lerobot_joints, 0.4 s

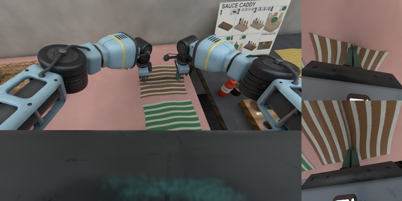R joints 95 15 -91 50 82 -76 -60, 620 -159 813, 0 1 -100, 99 10 0, 2. L joints 101 -1 -110 42 -82 70 -40, 603 42 814, 0 1 -100, 99 11 0, 2. Torso joints 454. Base. Head 0 60. Camera 150 0 1353, 50 0 -87, 0 -100 0
{"right_j1.pos": 94.7, "right_j2.pos": 15.4, "right_j3.pos": -91.4, "right_j4.pos": 50.2, "right_j5.pos": 82.0, "right_j6.pos": -75.5, "right_j7.pos": -59.9, "right_grip.pos": 2, "left_j1.pos": 101.0, "left_j2.pos": -1.0, "left_j3.pos": -110.3, "left_j4.pos": 42.4, "left_j5.pos": -82.0, "left_j6.pos": 69.5, "left_j7.pos": -40.1, "left_grip.pos": 2, "t1.pos": 454.4, "forward.pos": 0.0, "left.pos": 0.0, "turn_left.pos": 0.0, "pan.pos": 0.1, "tilt.pos": 60.1}

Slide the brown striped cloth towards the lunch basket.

{"right_j1.pos": 96.8, "right_j2.pos": 17.2, "right_j3.pos": -90.3, "right_j4.pos": 54.0, "right_j5.pos": 82.2, "right_j6.pos": -78.3, "right_j7.pos": -58.1, "right_grip.pos": 3, "left_j1.pos": 104.1, "left_j2.pos": 0.8, "left_j3.pos": -109.4, "left_j4.pos": 46.6, "left_j5.pos": -81.3, "left_j6.pos": 71.8, "left_j7.pos": -38.5, "left_grip.pos": 3, "t1.pos": 454.3, "forward.pos": 0.1, "left.pos": 0.0, "turn_left.pos": 0.0, "pan.pos": 0.1, "tilt.pos": 60.0}
